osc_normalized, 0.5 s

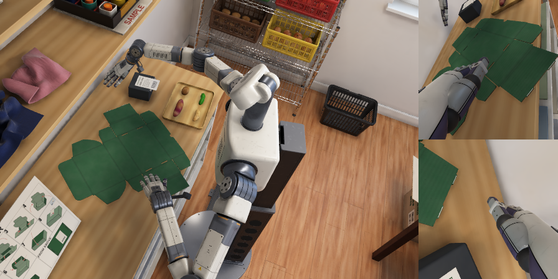R 609 -537 929, -16 -20 -97, 89 39 -23, 28, tips 55 104 74, 26 141 101, 4 153 102, -18 145 97, -39 120 88. L 339 123 961, 1 -3 -100, -35 94 -3, 29, tips 56 -104 74, 26 -141 100, 4 -154 102, -17 -145 98, -40 -121 87. Base. Camera 275 860 2366, -7 -61 -79, -98 -9 15

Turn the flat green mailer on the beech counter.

[0.058, 0.401, 0.032, 0.208, 0.075, 0.731, 0.41, 0.000, 0.000, 0.000, 0.000, 0.000, 0.000, 0.000, 0.000, 0.000, 0.000, 0.000, 0.000, 0.000, 0.000, 0.000, 0.000, 0.000, 0.000, 0.000, 0.000, 0.000, 0.41, 0.000, 0.000, 0.000, 0.000, 0.000, 0.000, 0.000, 0.000, 0.000, 0.000, 0.000, 0.000, 0.000, 0.000, 0.000, 0.000, 0.000, 0.000]
